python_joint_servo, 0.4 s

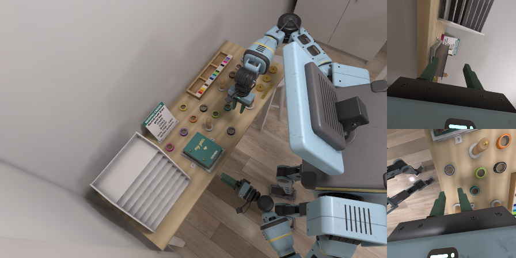R joints 125 61 -100 127 -88 78 1, 412 -235 164, 6 12 -99, 91 -42 0, 30. L joints 28 37 -54 123 116 36 -4, 437 80 70, 91 -42 -1, 1 2 100, 60. Torso joints 414. Base. Camera 417 404 1224, 16 -42 -89, -98 -18 -9
right.servo_j([2.190, 1.065, -1.749, 2.223, -1.532, 1.358, 0.018])
right.gripper.move(0.030)
left.servo_j([0.484, 0.642, -0.948, 2.148, 2.028, 0.624, -0.065])
left.gripper.move(0.060)
torso.move(0.414)
base.move(0.000, 0.000, 0.000)

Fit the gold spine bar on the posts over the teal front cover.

right.servo_j([2.146, 1.432, -1.776, 2.378, -1.608, 1.432, -0.188])
left.servo_j([0.468, 0.658, -0.933, 2.146, 1.989, 0.612, -0.024])
